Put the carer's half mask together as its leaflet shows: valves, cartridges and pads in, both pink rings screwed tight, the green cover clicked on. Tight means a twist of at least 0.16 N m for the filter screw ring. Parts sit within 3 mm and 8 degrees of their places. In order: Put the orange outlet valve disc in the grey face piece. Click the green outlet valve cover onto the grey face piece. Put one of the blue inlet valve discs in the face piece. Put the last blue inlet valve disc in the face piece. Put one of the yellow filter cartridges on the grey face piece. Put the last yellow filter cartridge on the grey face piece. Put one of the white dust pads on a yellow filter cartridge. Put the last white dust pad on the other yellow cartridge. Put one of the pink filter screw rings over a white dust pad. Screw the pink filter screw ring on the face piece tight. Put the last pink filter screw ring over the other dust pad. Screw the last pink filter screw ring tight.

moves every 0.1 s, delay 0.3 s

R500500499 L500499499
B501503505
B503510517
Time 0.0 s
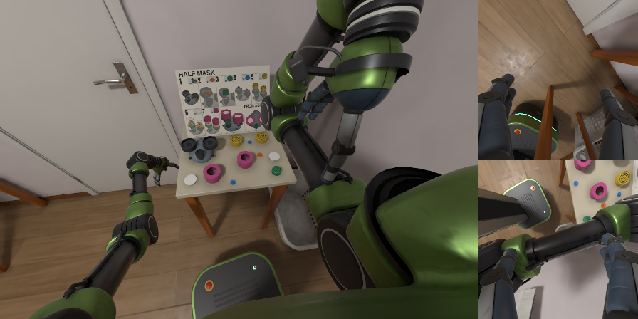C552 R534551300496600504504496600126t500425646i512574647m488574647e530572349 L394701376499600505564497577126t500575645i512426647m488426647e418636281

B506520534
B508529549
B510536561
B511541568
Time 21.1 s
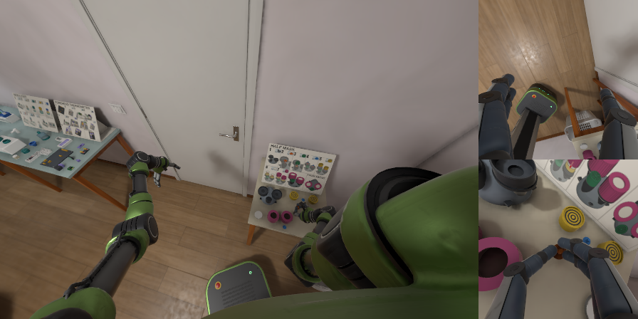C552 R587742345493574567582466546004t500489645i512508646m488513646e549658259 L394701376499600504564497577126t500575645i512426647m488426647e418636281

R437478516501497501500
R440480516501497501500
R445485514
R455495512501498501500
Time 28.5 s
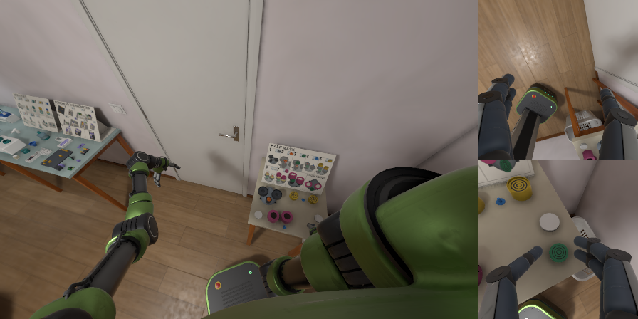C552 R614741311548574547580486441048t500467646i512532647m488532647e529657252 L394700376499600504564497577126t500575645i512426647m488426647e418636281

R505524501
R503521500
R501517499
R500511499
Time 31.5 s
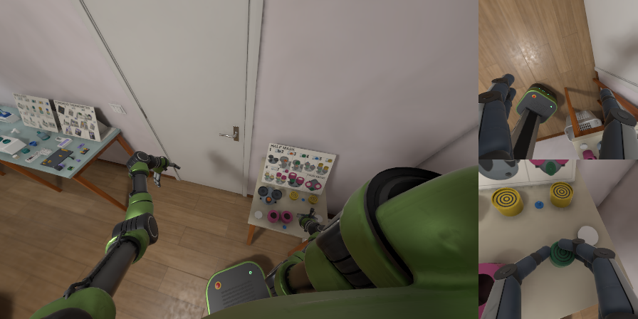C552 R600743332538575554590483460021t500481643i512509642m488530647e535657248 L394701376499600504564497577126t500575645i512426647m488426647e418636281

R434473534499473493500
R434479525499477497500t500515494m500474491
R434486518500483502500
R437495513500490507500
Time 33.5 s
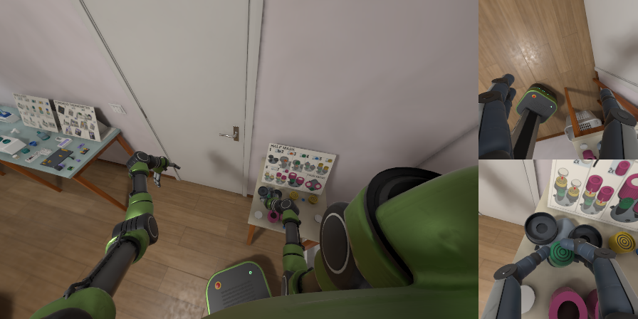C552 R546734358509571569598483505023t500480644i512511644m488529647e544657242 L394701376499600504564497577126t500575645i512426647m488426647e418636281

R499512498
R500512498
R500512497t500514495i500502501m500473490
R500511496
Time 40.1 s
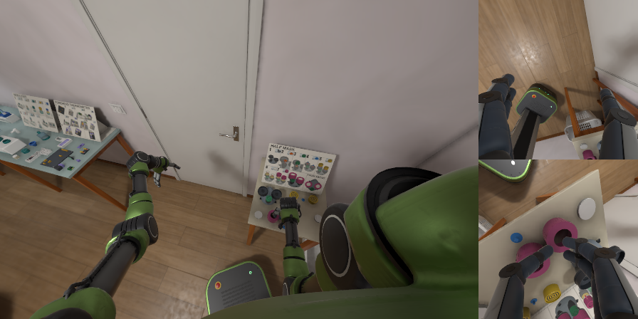C552 R558738326478594525423467554014t500484645i512515647m488515647e545657239 L394700376499600504564497577126t500575645i512426647m488426647e418636281

R508511487
hold
hold
hold
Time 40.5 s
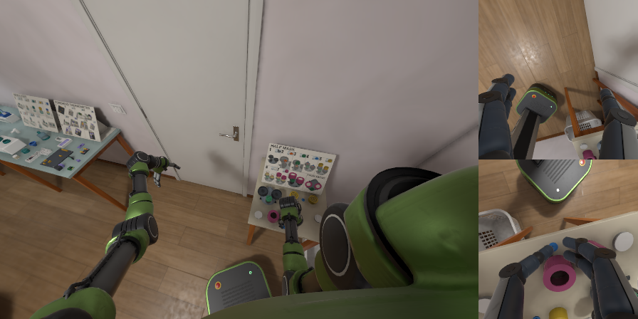C552 R566742314485599493408489538014t500484645i512515647m488515647e545657243 L394701376499600504564497577126t500575645i512426647m488426647e418636281

hold
hold
hold
R503507506500500499500
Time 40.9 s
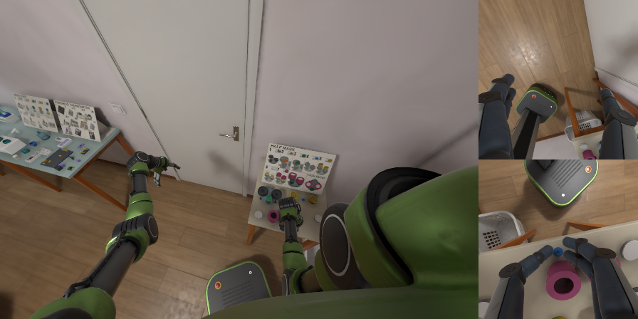C552 R567743312486598489407491536014t500484645i512515647m488515647e545657244 L394701376499600504564497577126t500575645i512426647m488426647e418636281

R506515512
R507521515
R506523512
R504521507
R502518503
R501512500500500500500
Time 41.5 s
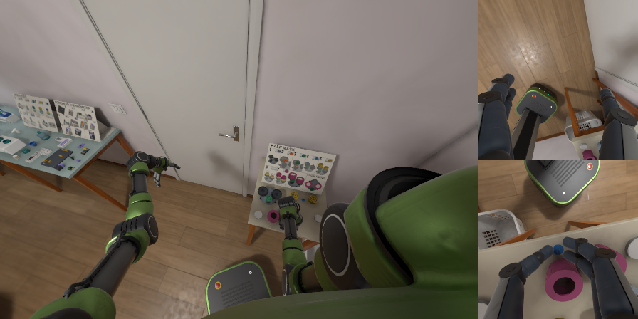C552 R568747315487599489407491536014t500484645i512515647m488515647e546658249 L394700376499600505564497577126t500575645i512426647m488426647e418636281

hold
hold
hold
hold
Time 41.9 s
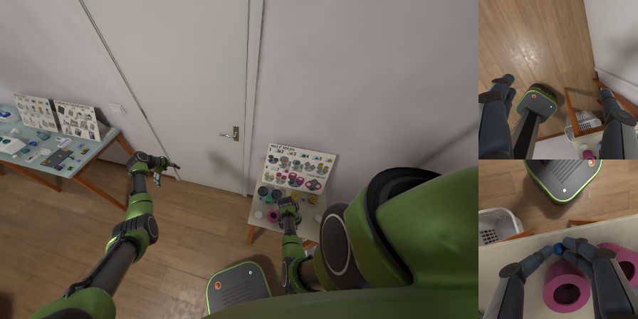C552 R569753317487599489407492536014t500484645i512515647m488515647e547658253 L394700376499600504564497577126t500575645i512426647m488426647e418636281

Rt500503500i500496500m500496500
Rt500504500i500495500m500495500
Ri500495500m500495500
Rt500504501i500495500m500495500
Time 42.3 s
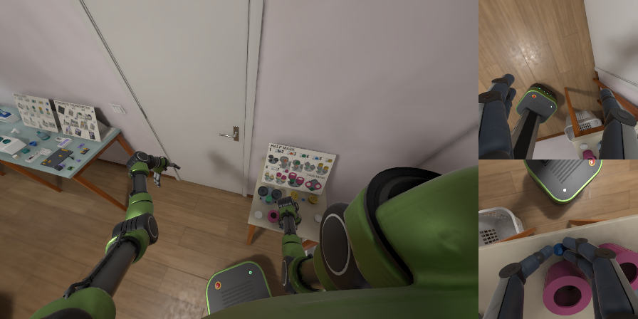C552 R569754317487599489407492536013t500484645i512515647m488515647e547658254 L394701376499600504564497577126t500575645i512426647m488426647e418636281

Rt500504501i500495500m500494500
Rt500499500i500495500m500499500
Rt500502498i500499499m500497498
hold
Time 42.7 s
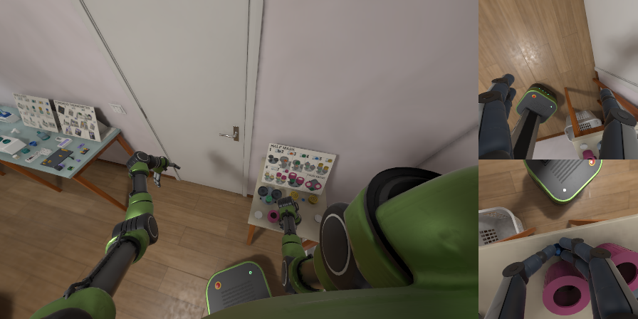C552 R569753317487599489407492536005t500488646i512509647m488511647e547658254 L394701376499600504564497577126t500575645i512426647m488426647e418636281

Rm500497499
R500499499t500502500
R500496499
R500488499
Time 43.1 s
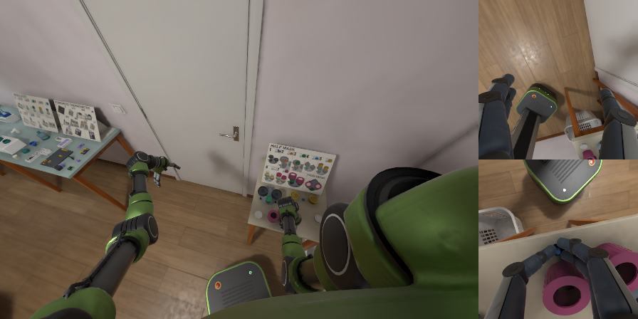C552 R569754317487599489407492536003t500488645i512507646m488511647e547658253 L394701376499600504564497577126t500575645i512426647m488426647e418636281

R500477499
R499463501
R497452503
R491449515500501500500
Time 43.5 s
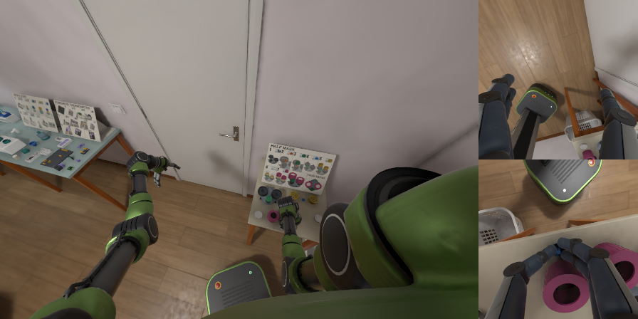C552 R569752317487599489407492536003t500489645i512507646m488511647e547658253 L394700376499600504564497577126t500575645i512426647m488426647e418636281

R484453528500502500500
R475466544t500504500i500497501m500496500
R469479554499503500500
R466490561t500502500i500499500m500499500
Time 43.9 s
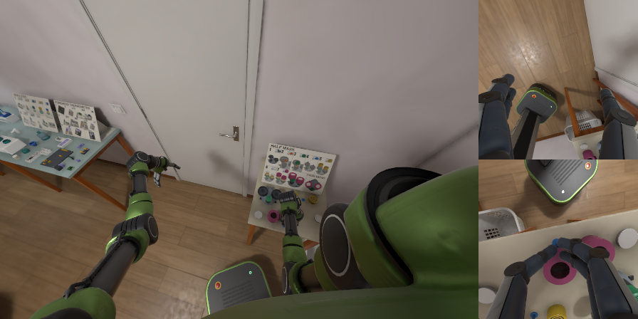C552 R568738320487599489407492536001t500490645i512507646m488508646e546658249 L394700376499600504564497577126t500575645i512426647m488426647e418636281

R464495563500503501500t500501499i500499499m500498499
R465497562500503501500i500499499
R473498545t500501500i500499500
R484498526m500499500
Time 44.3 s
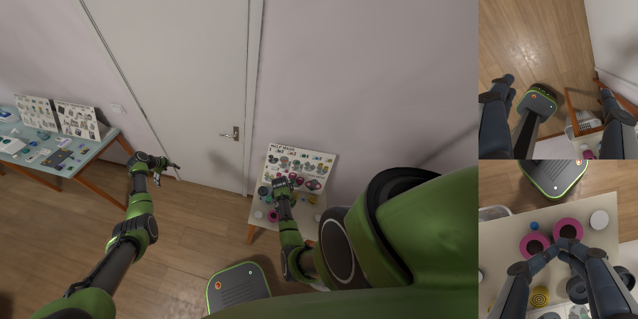C552 R557731339487599489408492539000t500493645i512505646m488505646e547658267 L394701376499600504564497577126t500575645i512426647m488426647e418636281

hold
hold
R500499499
hold
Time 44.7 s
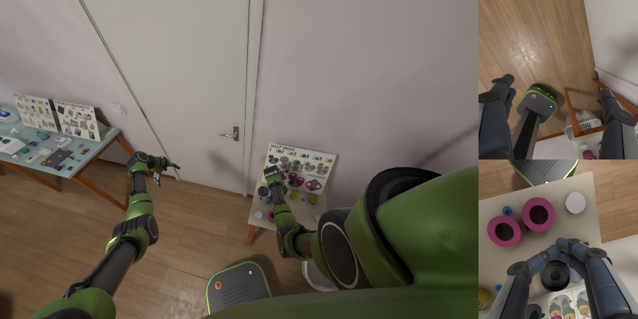C552 R551731350486598489409492541000t500494645i512505646m488505646e547656278 L394701376499600504564497577126t500575645i512426647m488426647e418636280

hold
R503501494499499501500t500499500i500501500m500501500
R508503485499497501500t500495500i500505500m500505500
R516506472497493503500t500491500i500509500m500509500
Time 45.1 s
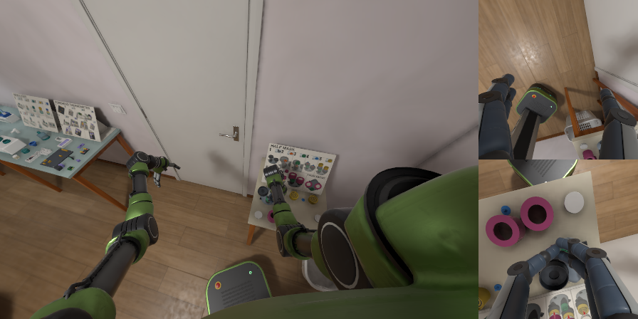C552 R551731350486598489409492541000t500494645i512505646m488505646e546656279 L394700376499600504564497577126t500575645i512426647m488426647e418636281

R524509460496490504500t500492500i500509500m500509500
R529510452495488505500
R531512448495488505500
R530512448495488505500
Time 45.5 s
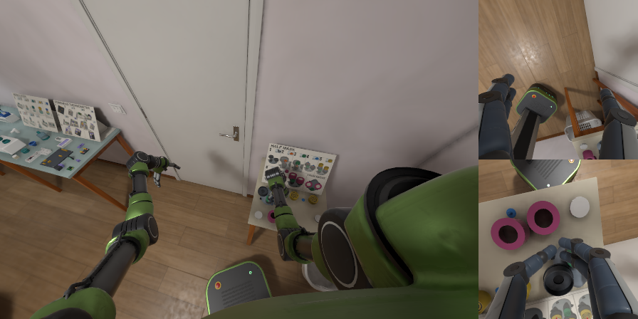C552 R553732345485598487408491537006t500488645i512511646m488510646e547656276 L394701376499600504564497577126t500575645i512426647m488426647e418636280

R529512450495488505500
R526513454496489505500
R524514459496490504500
R518515469497492503500
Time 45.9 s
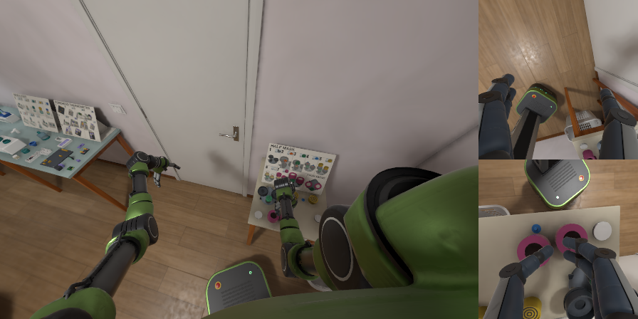C552 R562736330481596480404487526013t500484645i512515646m488515646e548658264 L394700376499600504564497577126t500575645i512426647m488426647e418636281

R511515480
R505511490
hold
hold
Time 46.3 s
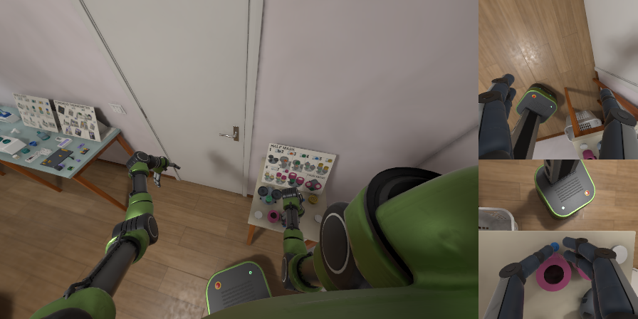C552 R570741318479594473403483516014t500484645i512515646m488515646e547658255 L394700376499600504564497577126t500575645i512426647m488426647e418636281

hold
R500500499
hold
hold
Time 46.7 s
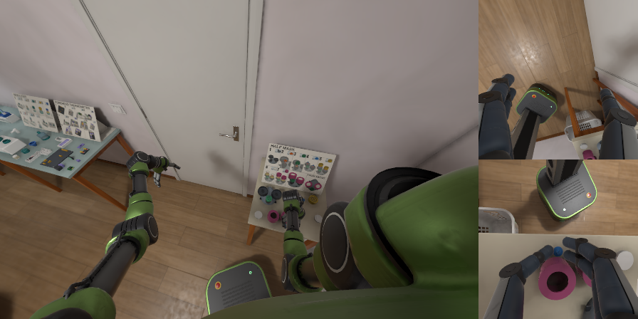C552 R570743317479594473403483515014t500484645i512515646m488515646e547658255 L394700376499600504564497577126t500575645i512426647m488426647e418636281

R500509504
R499517508
R499524509
R499524507
R499522504
R500518502
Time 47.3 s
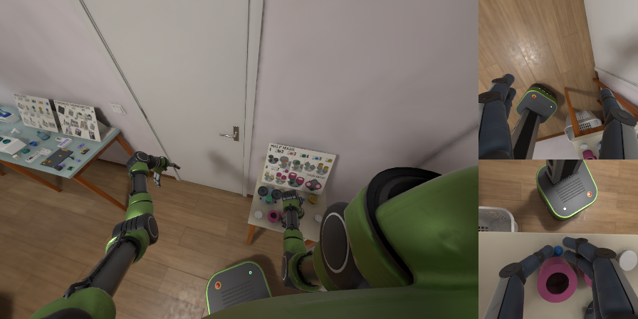C552 R570747319479594473403483515014t500484645i512515646m488515646e548658258 L394700376499600504564497577126t500575645i512426647m488426647e418636281

hold
R500506499
hold
Rt500499501
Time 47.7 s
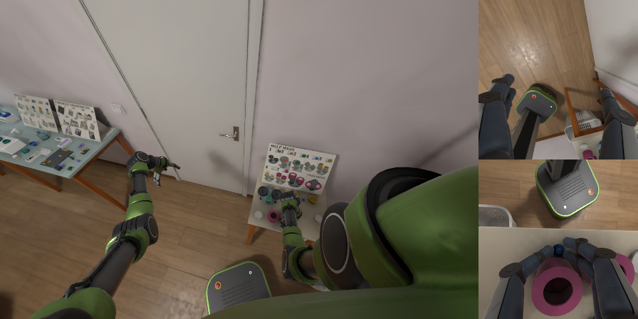C552 R570753320479594473403483515014t500484645i512515646m488515646e548658261 L394700376499600504564497577126t500575645i512426647m488426647e418636281

hold
Rt500498501
Rt500502501i500496500m500496500
Rt500504500i500495500
Rm500496500
Rt500504500i500495500m500495500
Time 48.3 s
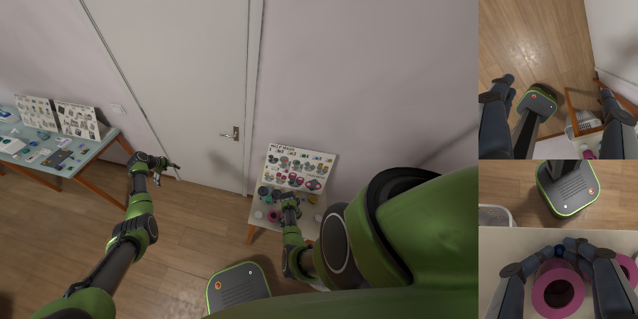C552 R570753320480594473403483515013t500485645i512515646m488515646e548658262 L394701376499600504564497577126t500575645i512426647m488426647e418636281

Rt500504500i500495500
Rt500499501i500495500m500501500
Rt500501500i500499500m500499500
Rm500498499
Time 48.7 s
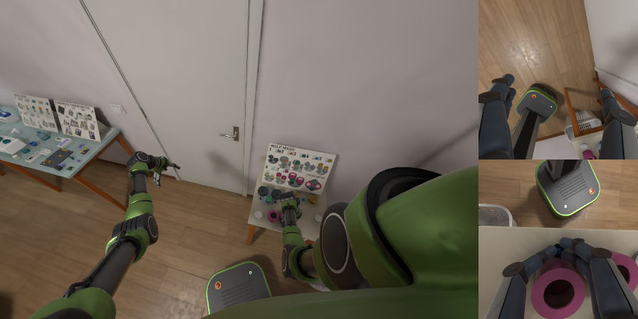C552 R570753320480594473403483515004t500489645i512510647m488511647e548658262 L394700376499600504564497577126t500575645i512426647m488426647e418636281

hold
R500499499
R500498499
R499495498
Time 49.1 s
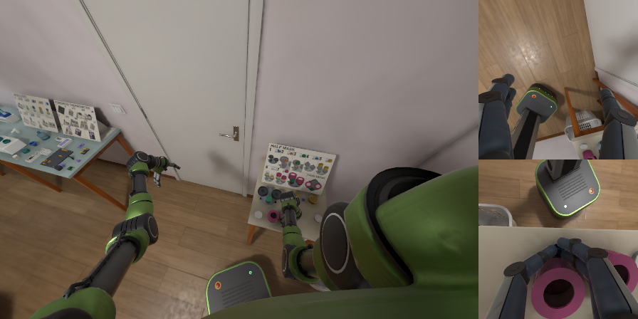C552 R570753320480594473403483515002t500490645i512507647m488511647e548658262 L394700376499600505564497577126t500575645i512426647m488426647e418636281

R499491497
R499482497t500502499i500499499
R500473498
R500461499m500498500
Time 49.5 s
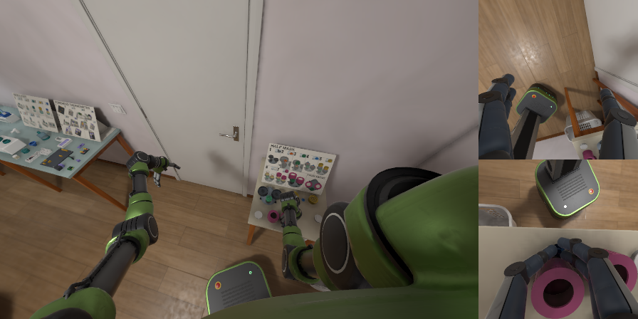C552 R570753320479594473403483515002t500490646i512507647m488510647e548658262 L394700376499600504564497577126t500575645i512426647m488426647e418636281

R500452503500501500500
R497450514500504500500
R495454528499508500500
R492467545499512500500
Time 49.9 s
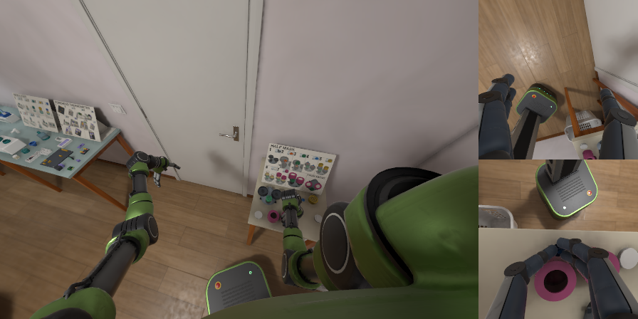C552 R569742320479594473403483515001t500490645i512506646m488510647e547658257 L394700376499600504564497577126t500575645i512426647m488426647e418636281

R490480557499515501500
R488491565500516501500
R488497567500517501500
R488500566500517500500
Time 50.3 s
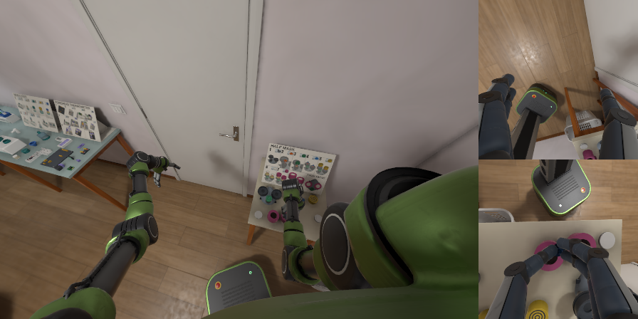C552 R568731329478594475404483523001t500490645i512506646m488510647e548658262 L394700376499600505564497577126t500575645i512426647m488426647e418636281

R489501562500517500500
R490503555501515500500
R491505547501513500500
R494508532
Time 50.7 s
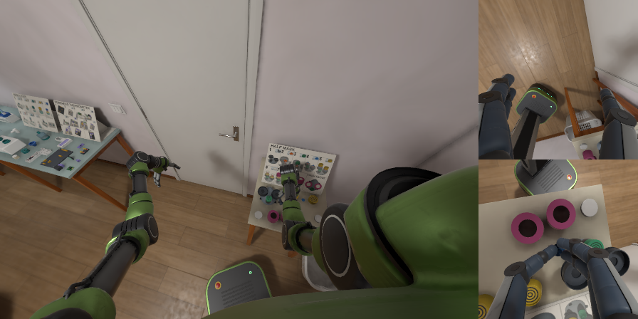C552 R564730349473594479410483540001t500490645i512506646m488510647e551655282 L394700376499600504564497577126t500575645i512426647m488426647e418636280

R496510518500505500500
hold
hold
R500501499
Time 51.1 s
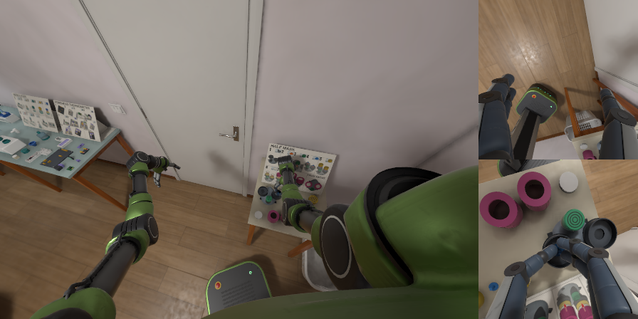C552 R562732364470594483416483552001t500490645i512506646m488510647e553648300 L394700376499600504564497577126t500575645i512426647m488426647e418636280

R500500499
hold
hold
hold
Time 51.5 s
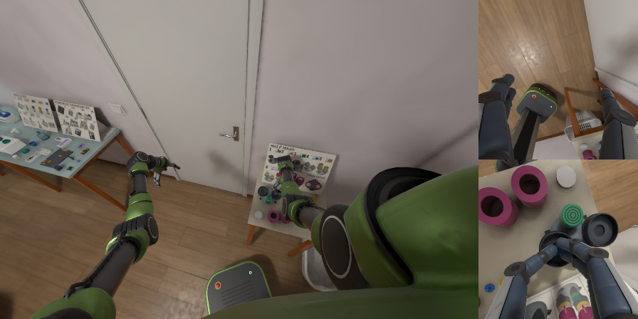C552 R561734365470594483417483553001t500490645i512506646m488510647e553646304 L394700376499600504564497577126t500575645i512426647m488426647e418636280

R500503499
R501507500
R501510500
R501510499
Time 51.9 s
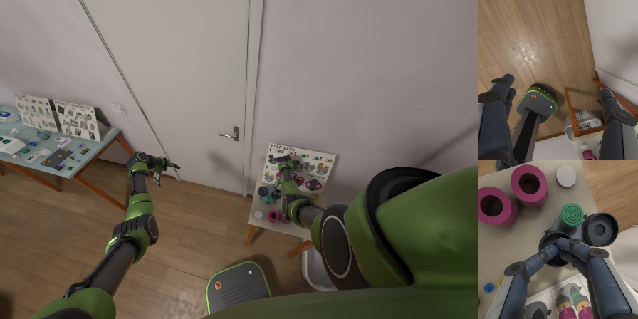C552 R561734365470594483417483553001t500490645i512506646m488510647e553645304 L394701376499600504564497577126t500575645i512426647m488426647e418636280

hold
R500503499
hold
hold
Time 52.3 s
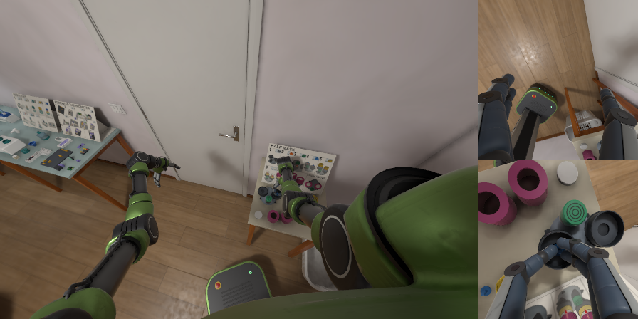C552 R562738365470594483417483553001t500490645i512506646m488510647e554644306 L394700376499600504564497577126t500575645i512426647m488426647e418636280

hold
hold
hold
Rt500501500i500501501
R500501499t500499500i500503501m500501500
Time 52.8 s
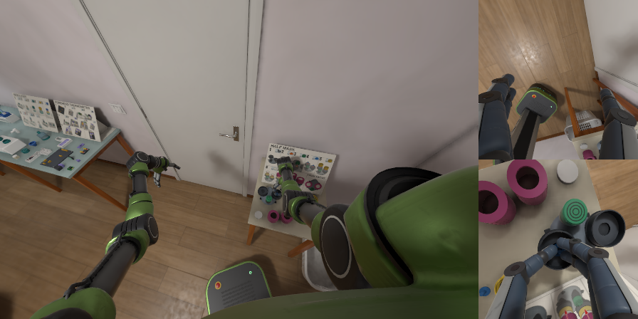C552 R562738366470594483417483553001t500490645i512506646m488510647e554644307 L394700376499600505564497577126t500575645i512426647m488426647e418636281

Rt500497500i500506501m500503500
R500499499t500496500i500506500
R500493498m500504500
R500485498t500496501
R500478496
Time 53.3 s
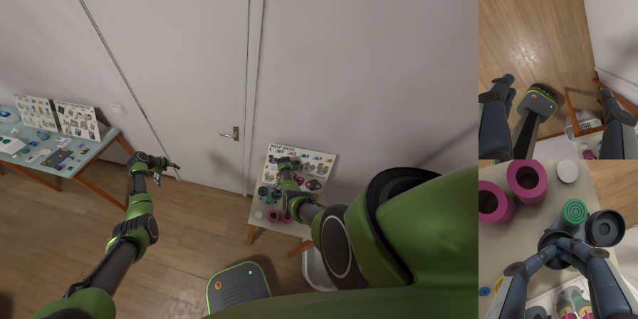C552 R562738366470594483417483553003t500489645i512509647m488510646e554644307 L394700376499600505564497577126t500575645i512426647m488426647e418636281

R499474495t500499500
R499477494t500501500m500499500
R499482495m500499500
R500489496
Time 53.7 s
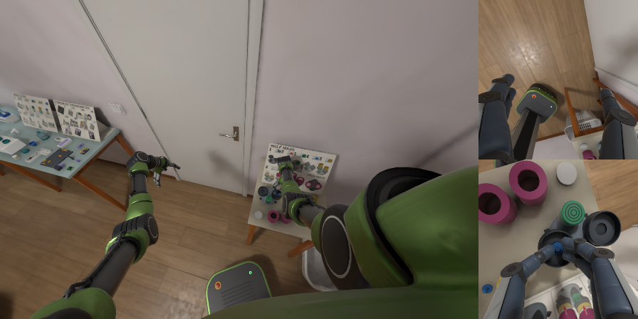C552 R562735365470594483417483553011t500485646i512513646m488513646e553645304 L394700376499600504564497577126t500575645i512426647m488426647e418636280

R500494498
hold
hold
hold
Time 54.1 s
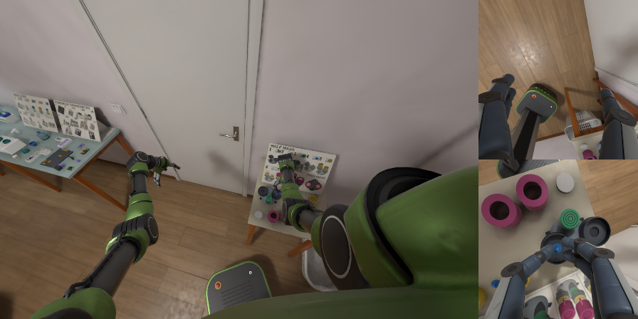C552 R561729364470594483417483553010t500486646i512513646m488513646e553648301 L394700376499600504564497577126t500575645i512426647m488426647e418636280

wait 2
R503499501503506498500t500498500i500502500m500502500
R507500504507512495500
R513504508511522492500
R518508511515530490500
